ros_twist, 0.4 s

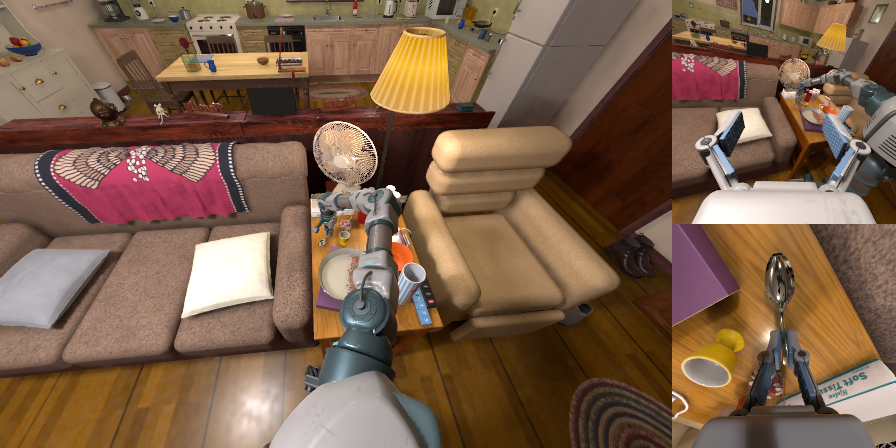R 300 -710 30, -2 0 -100, 96 -27 -2, 7. L 476 193 532, 6 -100 -7, -98 -7 17, 96. Base. Head -72 50. Camera 62 -76 915, 19 -61 -77, -95 -31 0

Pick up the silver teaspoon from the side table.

right_twist: {linear: {x: 0.004, y: 0.027, z: 0.010}, angular: {x: -0.01, y: 0.01, z: -1.23}}
right_gripper: {position: 0.007}
left_twist: {linear: {x: 0.000, y: 0.001, z: 0.000}, angular: {x: 0.00, y: 0.00, z: 0.00}}
left_gripper: {position: 0.096}
cmd_vel: {linear: {x: 0.000, y: 0.000}, angular: {z: 0.000}}
head: {pan: 0.00, tilt: 0.00}
